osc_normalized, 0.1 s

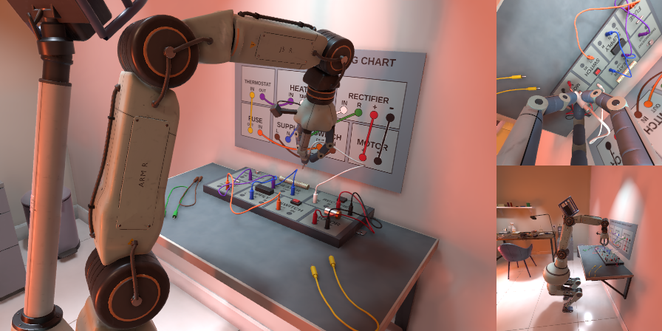R 449 -59 214, 14 21 -97, 97 17 18, 9, tips 0 -13 145, 11 6 146, -11 6 145. Base. Camera -260 -480 505, 71 61 -36, 65 -76 1

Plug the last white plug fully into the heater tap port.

[0.078, 0.107, -0.068, 0.018, -0.093, 0.103, 1.00, 0.000, 0.000, 0.000, 0.000, 0.000, 0.000, 0.000, 0.000, 0.000, 0.000, 0.000, 0.000]
